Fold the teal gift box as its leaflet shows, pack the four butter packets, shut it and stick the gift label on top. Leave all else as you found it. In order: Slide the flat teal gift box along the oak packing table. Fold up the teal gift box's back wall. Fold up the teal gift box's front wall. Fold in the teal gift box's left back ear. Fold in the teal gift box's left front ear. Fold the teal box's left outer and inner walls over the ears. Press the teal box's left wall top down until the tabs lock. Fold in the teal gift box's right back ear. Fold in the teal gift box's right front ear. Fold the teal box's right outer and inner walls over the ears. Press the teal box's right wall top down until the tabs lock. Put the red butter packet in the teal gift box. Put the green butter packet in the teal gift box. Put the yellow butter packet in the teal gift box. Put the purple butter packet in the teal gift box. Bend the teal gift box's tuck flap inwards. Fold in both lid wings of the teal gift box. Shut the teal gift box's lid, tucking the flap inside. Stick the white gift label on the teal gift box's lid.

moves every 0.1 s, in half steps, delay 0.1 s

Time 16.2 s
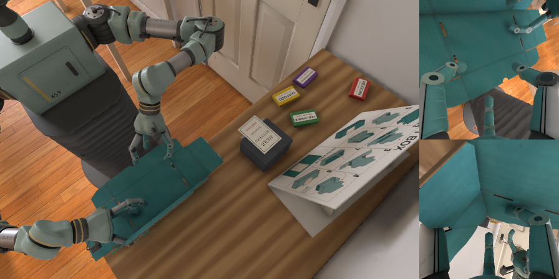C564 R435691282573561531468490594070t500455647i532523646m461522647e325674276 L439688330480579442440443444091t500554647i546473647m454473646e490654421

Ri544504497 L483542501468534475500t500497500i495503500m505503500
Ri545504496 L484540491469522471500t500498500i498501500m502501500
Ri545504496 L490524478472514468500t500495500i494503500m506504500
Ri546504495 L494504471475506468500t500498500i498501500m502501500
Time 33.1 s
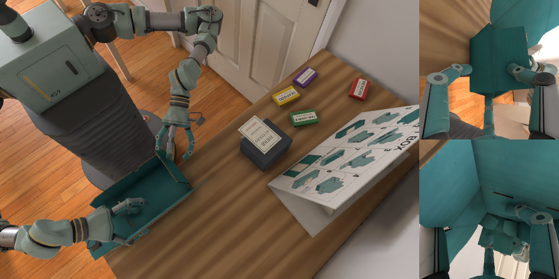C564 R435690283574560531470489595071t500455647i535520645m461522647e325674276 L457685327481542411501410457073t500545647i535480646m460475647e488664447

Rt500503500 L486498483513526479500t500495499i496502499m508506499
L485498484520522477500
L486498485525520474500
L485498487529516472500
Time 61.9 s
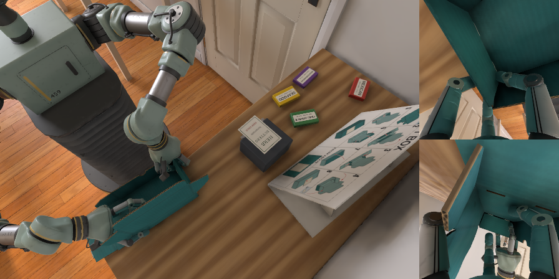C564 R436690282575561525474492596074t500454647i536526646m461522646e325674276 L461694323519598492420511441009t500520641i504494638m493493639e475619390

L503500487498502496500
Rt500506499 Lt500483493m520513487
Lt500482491i486515489m522514484
Ri548491492 L499502492t500481490i485516488m523515483
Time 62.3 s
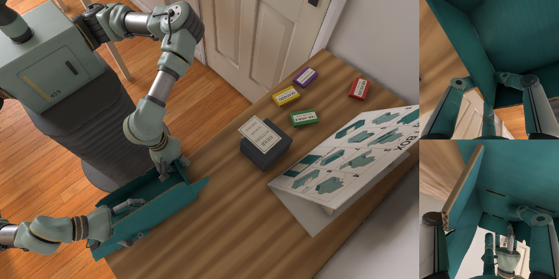C564 R436690282575561525474492596074t500454646i535526646m461522646e325674276 L462694322521597492420513442005t500517643i503495639m493495641e475619390

L499500492493502505500t500485493i488514492m519513487
L501500493484504515500t500489494i492511495m515510490
L504498495476506524500t500492496i496509498m512508493
L504496498470506529500t500496498i501507500m508506496
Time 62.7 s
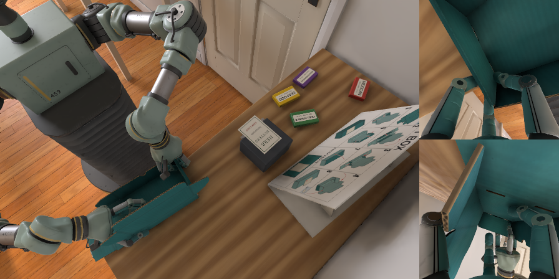C564 R436690282575561525474492596074t500454646i535526646m461522646e325674276 L462694322515598485418504442004t500516643i504496641m493495643e478621395

Rt500507500 L504494498468506531500t500498499i504506501m505504498
L504492498468506531500t500500499i500502500m502502499
L504492498472506526500t500501500i502500501m500501500
Lt500502500i503500501m498501500
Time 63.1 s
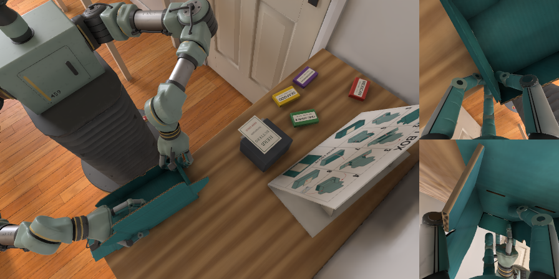C564 R436690282575561525475492596074t500454647i535526646m461522646e325674276 L462694322500596471418483445009t500519644i506495643m492494644e484627404

Lt500501501i504500502
Lt500499500i503501501m500502500
Lt500493497i496505497m506506496
Lt500485494i486510490m515511490
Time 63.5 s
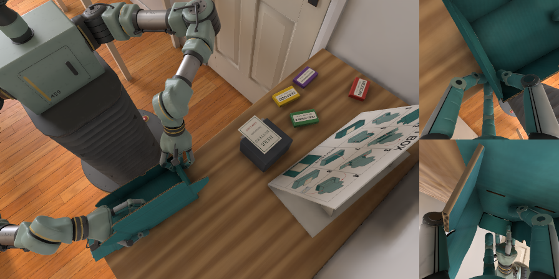C564 R436690282575561525475492596074t500455647i535526646m461522646e325674276 L462693322495594465418476448014t500523646i508494645m491492645e486630409

Lt500481491i480514485m520515485
Lt500481490i479514482m520515483
Lt500482490i478514482m521514483
Lt500482490m521514483
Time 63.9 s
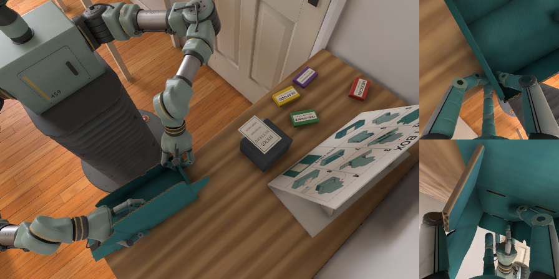C564 R436690282575561525475492596074t500455647i536526646m461522646e325674276 L463693322495594465418476447005t500517644i506496643m495495643e486631409

Lt500483491i479513484m519513485
Lt500484492i480513485
Lt500485492i481512486m517512486
Li482512486m516512487
Lt500487493i483511487m515511488
Rt500506499 Li484510488m514511489
Rt500504499i551493491m498502500 Lt500488494i485510489m514510490
R502530501493502499500t500503499 Lm513510490
R503526500493504499500t500501499i552494490m497502500 Li485510490
R504520498493508499500t500499500i554495490m496502501
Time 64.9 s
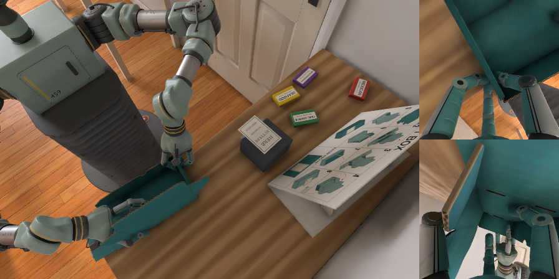C564 R436690282576561524476492597076t500454646i537526646m459524646e325674276 L463693322495594465418476447005t500517644i506496643m495495643e486630409

R504516498493508499500i553495489m497501500 Lm513510491
R505512497493510499500t500495500i555497487m496502500 Li486509490
R507508495491510498500t500497500i553497488m498501500
R504500495490508499500t500493500i553498486m497502500 Lt500489495i486509491m512509491
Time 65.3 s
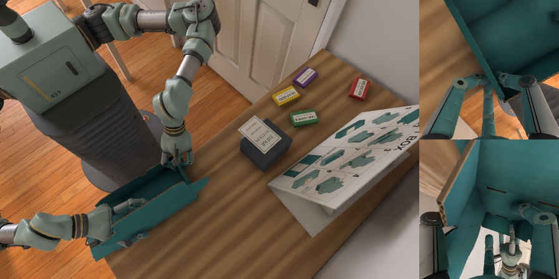C564 R437689281577560521481490598084t500451646i543526646m456526647e325674276 L463693322495594465418476447005t500517644i506496644m495495643e486630409

R500490494t500505501i522494499m504498500 Li487509491m512509492
R483480486490502502500t500505501i501499501
R464472474i494502501 Lt500489495i487509492
R436466458t500498500i493502501m504498500 Li488508492m511508492
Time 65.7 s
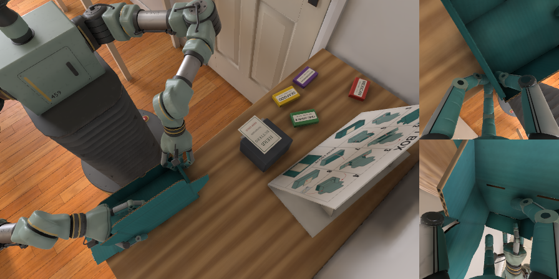C564 R437687279578560518485491598084t500452647i549522646m458525647e325673276 L463693322495594465418476448005t500518645i506496644m495496644e486630409

R414468444493498499500i493501500 Lt500494497i493505496m506505496
R399476437i495500500 Li494504497m505504497
R396480434496498499500i495499500m504497500 Lt500495498
R404480449490490499500i495498500m504497500 Li494503497m504504498
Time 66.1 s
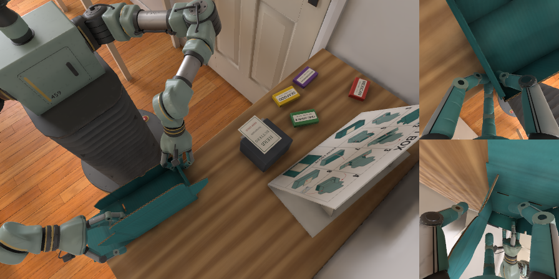C564 R421682269578561516484495599079t500449647i541523647m461523647e310669274 L462693322495594465418476448006t500519645i506496644m495496644e486630409

R417480471480478499500i496498500m504497500
R438478502463460497500i496497500m504498500
R454480526450444497500i496497500m504498500
R465480544440434496500i496497500m504498500 Lt500495498i495503498m504503498
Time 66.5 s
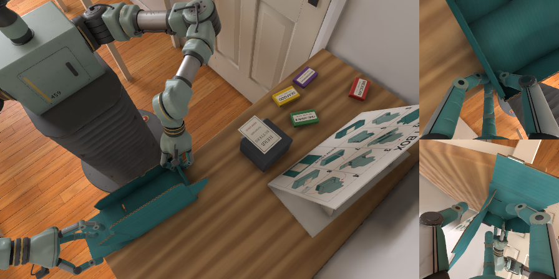C564 R409679266575563519466512594072t500449647i536521647m466520647e301665275 L462693322495594465418476448006t500519646i506497644m494496644e486630409

R467480551437430496500i495498500m504497500 Li496502498m503503498
R468478552436430495500i495498500m505497500
R471478552437430493500i495498500 Lt500496498i497502498m502502498
R488480551437432491500i496497500m505498500 Lm502502499
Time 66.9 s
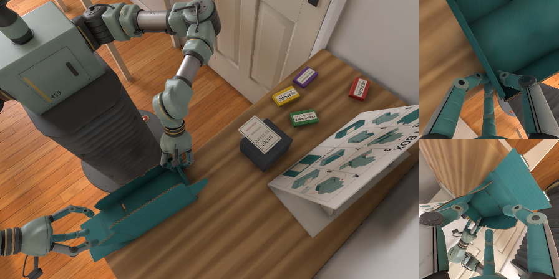C564 R403676275568569524435542563064t500449647i531518647m471517647e299660274 L462693322495594465418476448006t500519646i506497645m494496644e486630409

R507480551436432485500i496497500m505498500 Lt500497499i497501499
R529482549437434478500i496497500m505497500 Lt500496499
R543484545441436476500i495497500m504497500 Li497502498
R538488533460454482500i495498500m504497500
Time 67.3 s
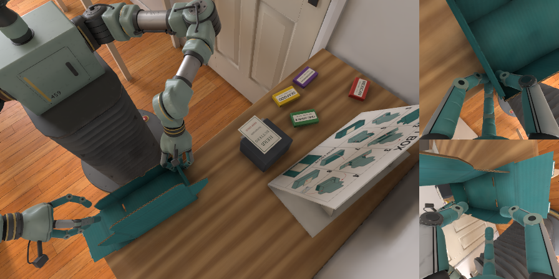C564 R405674281566571524425562522057t500449647i527515647m476514647e300657274 L462693322495594465418476448007t500519646i506496645m494495645e486630409

R521492518478476489500i495498500m504497500 Li497501499
R506494508493492496500i495497500m505497500 Lt500497498i498501499m501502499
R500496503i496497500m505498500 Lt500497499m501501500
Ri496497500m505498500
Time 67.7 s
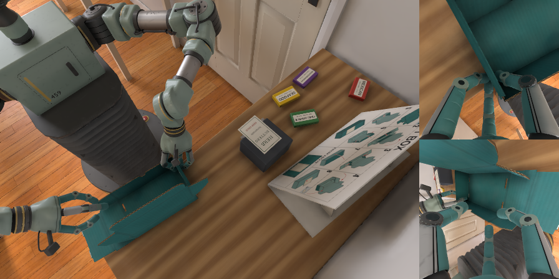C564 R409672284567570525427568502049t500449647i521512647m480511647e305657273 L463693322494594465418476448007t500519646i507496645m494495645e486630409

Ri495497500m505497500 Li498501499
Ri495497500m505497500
Ri495497500m505497500
Ri495497500m505497500 L499496504
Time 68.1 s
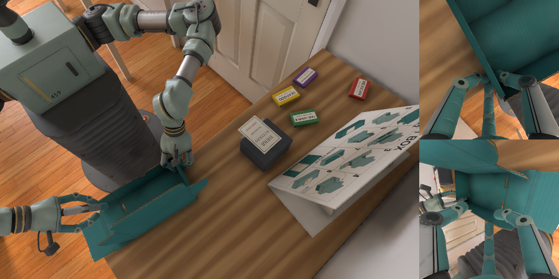C564 R409672284567570525427568502040t500449647i515509647m487508647e305657273 L462693322494594465418476448007t500520646i507496645m493495645e486630409

R500498500i495497500m505497500 Lt500497499m501501499
Ri495497500m505497500 Lt500498499i499500500m500501500
Ri495497500m505497500
Ri495497500m505497500
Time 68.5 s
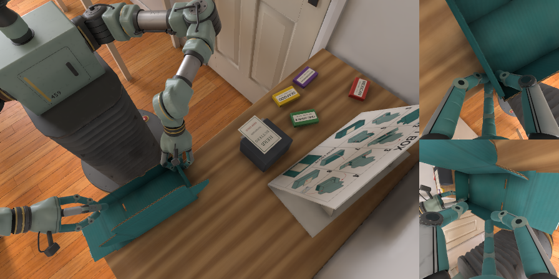C564 R409673284567570525427568502031t500449647i510505647m492505647e305657273 L462693322494594465418476448008t500520646i507496646m493495646e486630410

Ri495497500 Li500501500
Rt500504499i495497497m505497497 Lm500501500
R502498504498498499500t500501500i496498499m503499499
R514494515484482491500t500505500 Lt500498499
R533488529465462483500t500505500 Lm499501500
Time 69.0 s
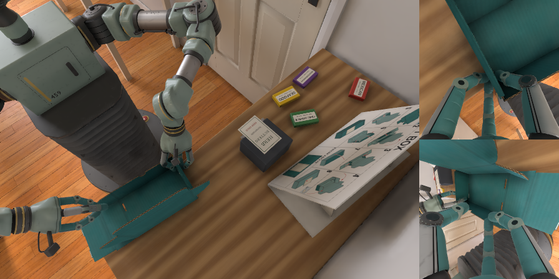C564 R409673284567570525427568502025t500451646i507503647m494502647e305657273 L462693322494594465418476448009t500520646i507496646m493495646e486630410

R550484540450444475500
R559482545441436473500t500505500 Lt500497499m500501500
R562484545440434472500t500505500 Lt500496499i499501499m501502499
R563486544440436472500t500505500 Li498501499
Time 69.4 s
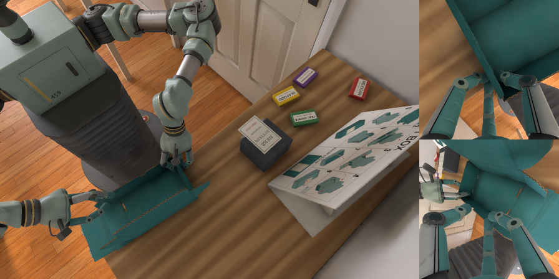C564 R418670290568569527442572461022t500457647i507503648m494502648e314656272 L463693322494594465418476448009t500521646i507496646m493495646e486630410

R572492539441438470500t500505500 Li499501499
R585500533442440469500t500505500 Lt500497499m500502500
R593508530442440469500t500505500 Lt500498499m499501500
R597510528444442467500t500505500 Li501500500
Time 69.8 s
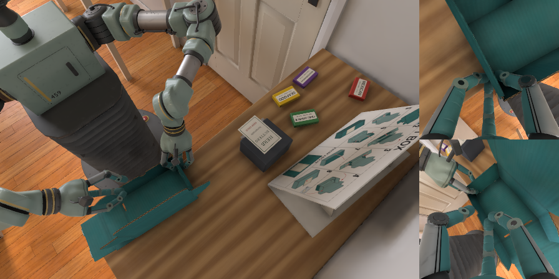C564 R428670296569567528470561427018t500463647i507503648m494502648e322655272 L462693322494594465418476448009t500520647i507496646m493495646e486630410

R598510527444442467500t500505500 Lt500499499
R598510527444442467500t500505500 Lt500498499
R598510527441442468500t500505500 Lt500496498i498501499m501502499
R598510527441442468500t500505500 Lt500496499i497502499m502503499
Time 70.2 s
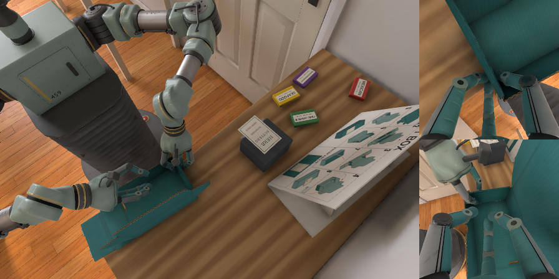C564 R447672300571563531513532406014t500470647i507503648m494502648e340656275 L463693322494594465418476448010t500521647i508495646m493494646e486630410

R596512527448450471500t500505500 Li496502498m503503498
R590514527459458478500t500505500 Lt500496499
R584518528473474485500t500505500 Lm502503499
R579520528485486490500t500505500 Lt500497499i498501499m501502499
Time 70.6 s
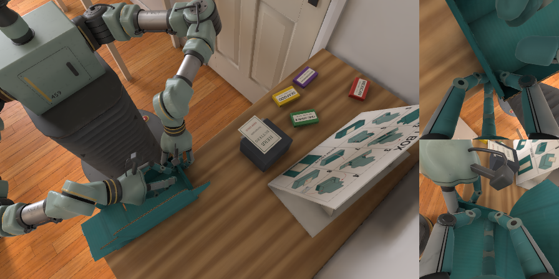C564 R463674305571562534542501409009t500476647i507503648m494502648e355656281 L463693322494594465418476448008t500520647i507496645m493495645e486630410

R555526521t500505500
R528530511t500505500
R504534501t500505500 Lt500498499i499501499
R493534496t500505500 Li499501500m500502500
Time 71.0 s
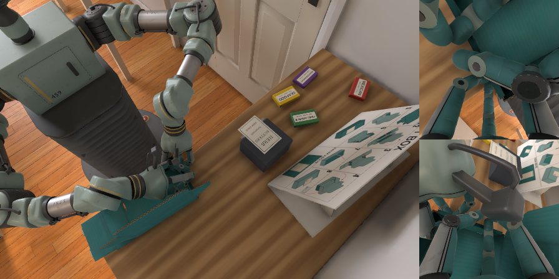C564 R472678308571561534546496411006t500481647i507503648m494502648e361657284 L463693322494594465418476448008t500520647i507496645m493495645e486630410

R490540497t500505500
R490546497t500505500
R493542496t500505500m493501503
R496536499502500504500t500505500i489500496m490501504
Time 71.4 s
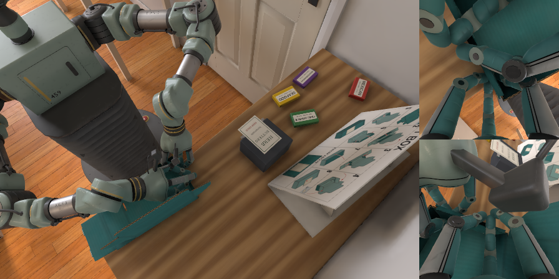C564 R471682307573560534545495411008t500488647i517502651m507501642e359661284 L463693322495594465418476448009t500520646i507495646m493494646e486630410

R497532500t500505500 Lt500499500
Rt500506500 Lm499502500
Rt500508496i478496491m495496502 Li499501500
Rt500518489i465488479m506489493
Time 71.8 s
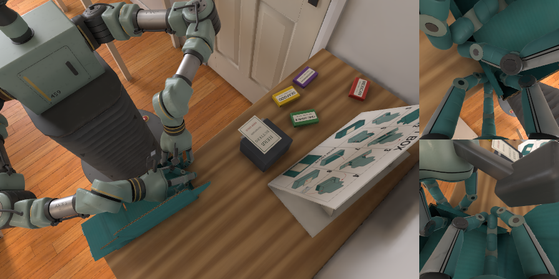C564 R471682307573560534546495411008t500491648i518502651m509502640e360661284 L462693322495594465418476448009t500520647i508495646m493494646e486630410

R498532499t500526481i455483465m516484481 Li500501500m499501500
R497538497t500526481i454484463m517483479
R495538496t500524483m515484482
R494536492t500518487i466500477m511483485
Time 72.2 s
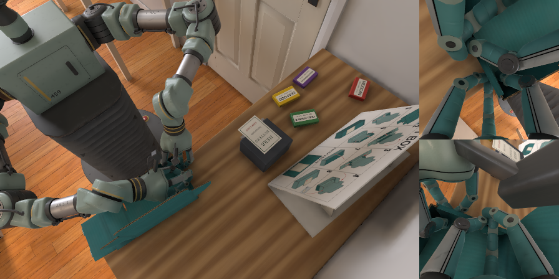C564 R471683308572560534546495411005t500500642i506484641m514502637e360661284 L462693322494594465418476448010t500520647i508495647m493494646e486630409

Rt500514490i471503481 Lm499501500
R493534486t500507495i477506488m501485493
Rt500488508i500519506m477497512
hold
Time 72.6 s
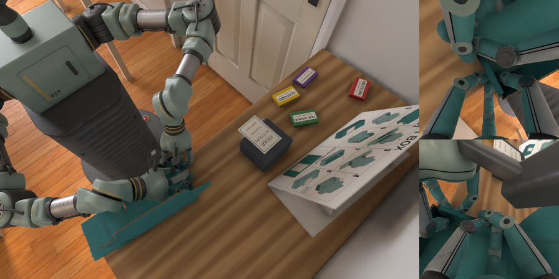C564 R471683308572560535546495411015t500509638i504483641m520505635e360661284 L462693322495594465418476448010t500520647i508495647m492494646e486630409

hold
R495544493
R494550492
hold
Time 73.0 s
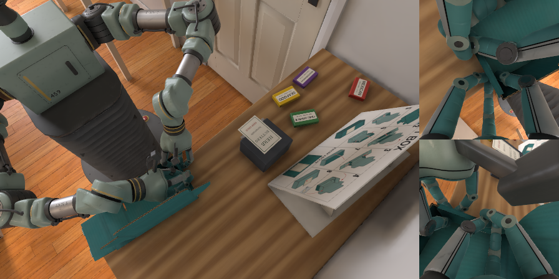C564 R471683307573559534546495411011t500507640i507486643m517506637e359661284 L462693322495594465418476448010t500520647i508495647m492494646e486630409

Lt500499500
hold
Rt500489507i497516503m479496510
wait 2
Ri497515502m478496510
R495554493
R494560492i498515502
R492562491m478496511
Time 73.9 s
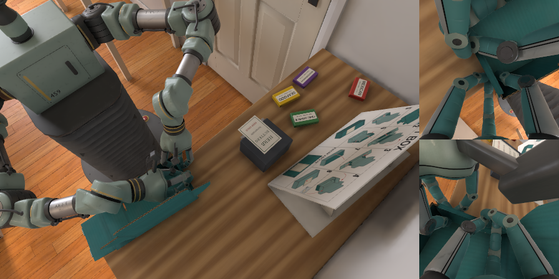C564 R471683307573559534546495411011t500507640i508487643m517507637e359662284 L462692322495594465418476448010t500520647i508495647m492494646e486630409

Rt500488506
hold
Lt500499499
hold
Ri497513502m477496511
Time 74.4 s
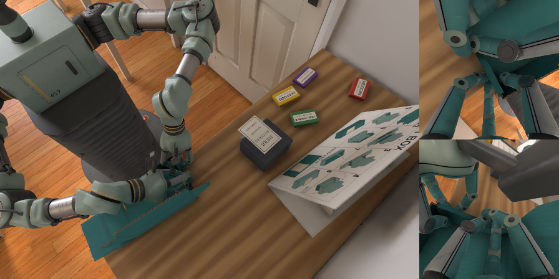C564 R471683307573559534546495411010t500506640i509488643m517507638e359662284 L462692322495593465418476448010t500520647i508495647m492494646e486630409

Rt500488507
Ri498513502
hold
Rm477497511
hold
Ri497512502
hold
Rm477498511
Ri497511503
hold
Rt500488506
Ri497510502m476499511
Rt500488506
Ri498510502
Rt500488506
hold
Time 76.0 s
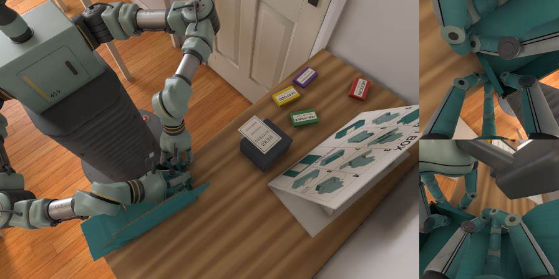C564 R470683306573559535546495411009t500505641i511489643m516506638e359662284 L462692322495594465418476448010t500520647i508495647m492494646e486630409

Ri497509502
Rt500488506i497509502m476500510
hold
R496564499t500488506i497508502
Rt500489505i495506500m479499509
Rt500491504i493504498m481498508
Rt500492504i491503498m483497508
Rt500496502i486500494m487495505
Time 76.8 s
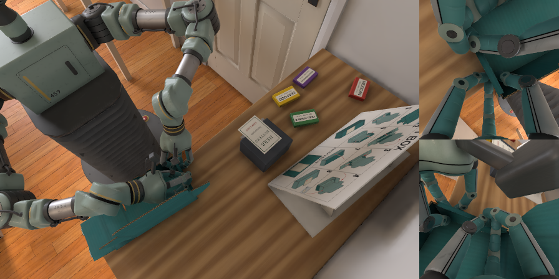C564 R471683306573558535546495411008t500505641i511489643m514507636e359662284 L462692322495594465418476448010t500521647i508495647m492494646e486630409

Rt500498502i484499493m489494504 L501500498
Rt500497502i486500494m488495505
Rt500498501i485499493m490494504
Ri485499492m490493504
Ri484499492m491493504
Rt500499501i483499491
Rm491492504
Ri484499491
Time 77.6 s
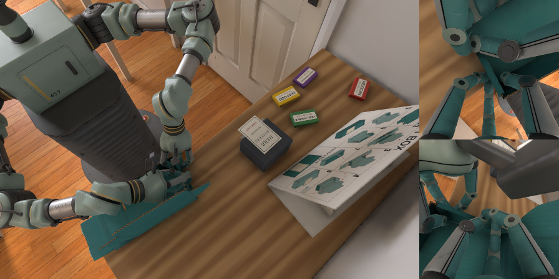C564 R471683306573559534546495411009t500505639i509487641m515506634e359662284 L462692322495594465418476448010t500521647i508496647m492495646e486630409

Ri484500491
Rt500498501
Rt500499501i484500490
Rt500499500i483499489m492491503
Rt500501500i481499488m493490502
Rt500502499i480498487m495489501
Ri480498486
Rt500501499m494489501
Ri481499488m493490502
Ri480498486m494489501
Rt500502499i479498486m495489501
Ri479498485m495488500
hold
Rt500503498i477497483m497487499
Rt500507495i474495478m501485494
Rt500508494i472495476m502484493
R494550498
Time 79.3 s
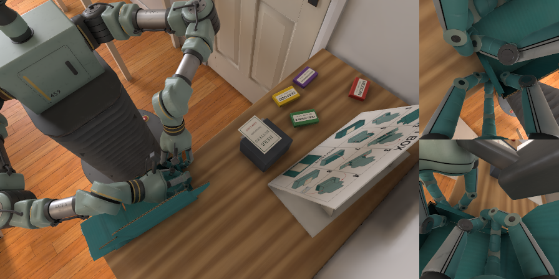C564 R471683306573559534546494411009t500506639i508486640m516505633e359662284 L462692322495594465418476448010t500521647i508496647m492495646e486630409

R498536499501504508500t500502498i478499484m496487500
R503520500 Lt500495498i496502497m504503498
R504506501500506506500t500501499i479499485m495488501 Lt500490496i490505494m510506494
R504500501 Lt500486494i486508490m515509490
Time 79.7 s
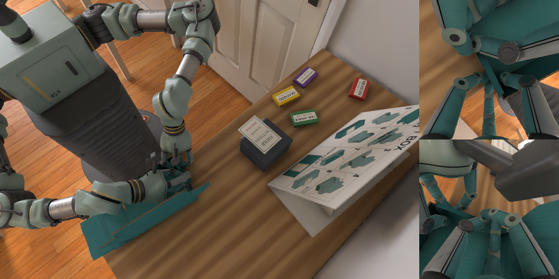C564 R471683306572560533545496411009t500505639i509486640m516505634e359660284 L462693322494594465418476448007t500519646i506497645m493495646e486630409

R503498503t500501499i480500486m494489501 Lt500485493i483510488m517510488
Rt500498502i485504492m489492506 Lt500484492i481511486m519512486
Rt500494504i489507495m485494509 Lt500483491i479512484m520513484
R494504500t500491506i494509499m481497512
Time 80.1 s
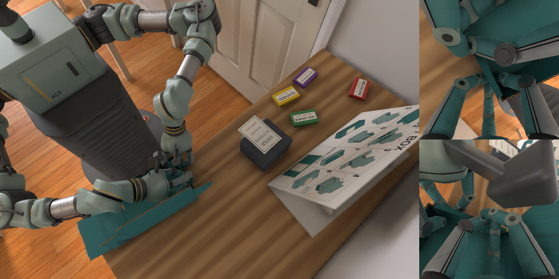C564 R472682306572561533544496410008t500504640i510486640m515505635e360660284 L463693322494594465418476448004t500517645i506496645m495496645e486630410

R493512499t500488507i498511502m477499514 Lt500483491
R493518499
R492526501m478500511
R490532502t500490505 Lt500481490i476514481m522514482
